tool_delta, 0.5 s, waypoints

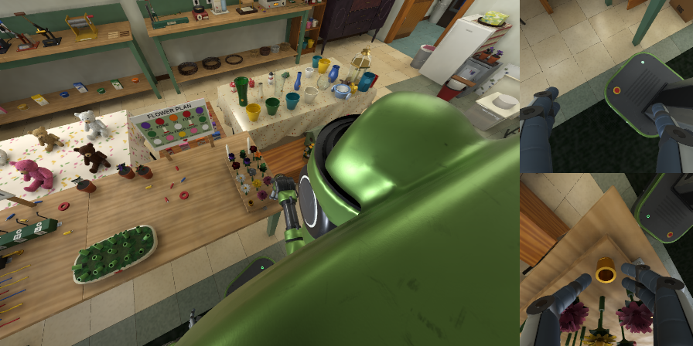R 77 885 429, -20 98 4, -18 0 -98, 42, tips 0 -30 145, 12 29 147, -12 29 147. L -263 1106 -151, 5 89 45, 98 3 -17, 126, tips 0 75 145, 12 -74 147, -12 -74 147. Base. Head -42 57. Camera 1811, 0 85 53, 100 0 0

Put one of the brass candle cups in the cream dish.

R504500518500500501501t500500500i500500500m500500500 L500500500
